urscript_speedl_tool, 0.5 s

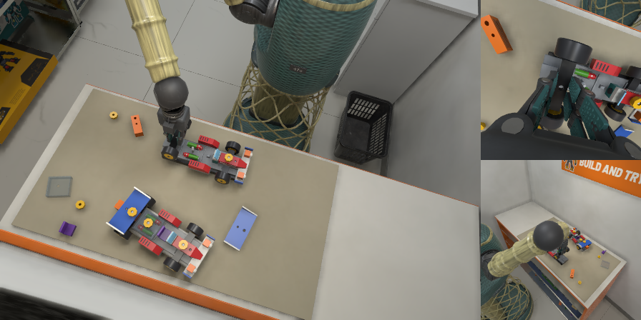R -103 950 503, -1 100 -1, 96 1 -28, 21. Base. Camera 1083, 10 91 41, 99 -11 0

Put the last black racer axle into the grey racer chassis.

speedl(in_tool([-0.001, 0.001, 0.025, -0.02, 0.02, 0.00]), a=5)
rq_move(254)
set_base([0.000, 0.000, 0.000])
